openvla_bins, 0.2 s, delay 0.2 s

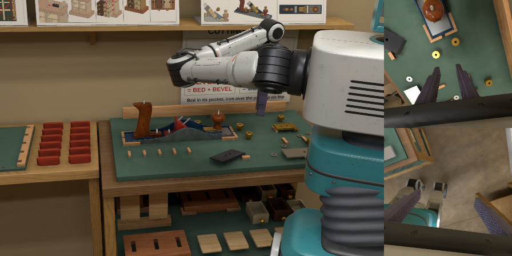R 667 -98 1173, -4 91 42, 96 15 -23, 128. L 220 -60 1497, -6 88 46, 6 -46 89, 37. Base. Camera 682, 4 -91 -42

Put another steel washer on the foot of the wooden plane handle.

128 128 128 128 128 128 255 163 134 137 127 128 128 73 128 128 128
